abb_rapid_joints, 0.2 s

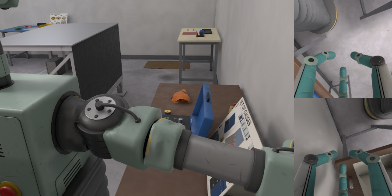R joints 112 104 -134 93 -120 80 107, 237 -641 99, -1 0 -100, 73 68 0, 34, tips 0 -25 146, 22 12 147, -22 12 147. L joints 79 56 -97 130 -135 98 143, 365 244 161, 0 0 -100, -14 99 0, 42, tips 0 29 147, 25 -14 147, -25 -14 146. Torso joints 466. Base. Camera -352 -403 735, 89 23 -40, 23 -97 -4
T_ROB_R: MoveAbsJ [112.0,103.9,-134.4,93.0,-119.7,79.9,106.7], vmax, fine, tool0;
T_ROB_R: g_MoveTo 33.9;
T_ROB_R: Set_thumb [0.0,-24.7,146.3];
T_ROB_R: Set_index [21.8,12.4,146.8];
T_ROB_R: Set_middle [-21.9,12.4,146.8];
T_ROB_L: MoveAbsJ [79.0,56.1,-96.7,129.7,-135.0,98.2,143.0], vmax, fine, tool0;
T_ROB_L: g_MoveTo 42.2;
T_ROB_L: Set_thumb [0.0,29.1,146.6];
T_ROB_L: Set_index [25.1,-14.5,146.7];
T_ROB_L: Set_middle [-25.4,-14.4,146.1];
Set_torso [466.1];
Set_base [0.0,0.0,0.0];

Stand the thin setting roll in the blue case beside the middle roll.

T_ROB_R: MoveAbsJ [112.6,100.6,-136.6,89.9,-116.5,77.8,106.6], vmax, fine, tool0;
T_ROB_R: g_MoveTo 33.6;
T_ROB_R: Set_thumb [0.0,-24.9,146.4];
T_ROB_R: Set_index [21.3,12.7,146.1];
T_ROB_R: Set_middle [-21.3,12.7,146.1];
T_ROB_L: MoveAbsJ [79.0,56.1,-96.7,129.6,-135.0,98.2,142.9], vmax, fine, tool0;
T_ROB_L: Set_thumb [0.0,29.2,146.5];
T_ROB_L: Set_index [25.2,-14.5,146.6];
T_ROB_L: Set_middle [-24.7,-14.0,146.2];
Set_base [0.1,0.2,0.0];
